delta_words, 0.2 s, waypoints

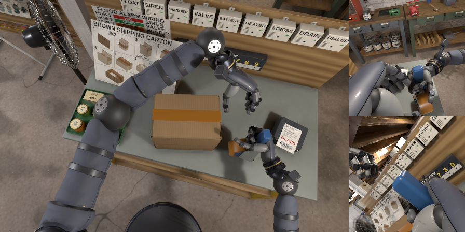R 228 723 238, -90 -4 44, 44 -12 89, 10, tips 15 8 124, 26 27 75, 6 39 65, -10 34 63, -19 27 80. L 187 609 267, -2 88 -47, -100 0 3, 50, tips 15 -15 124, 21 -79 125, 4 -80 125, -13 -80 121, -27 -81 109. Base. Camera 992, -1 93 37, 100 1 0

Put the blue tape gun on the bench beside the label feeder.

R down 4 near 2 open 1t500500500i501500499m500502495r499502495l502501501 L right 32 down 13 near 14 open 1t500500500i500501500m500501500r500500500l500500500 B500500500
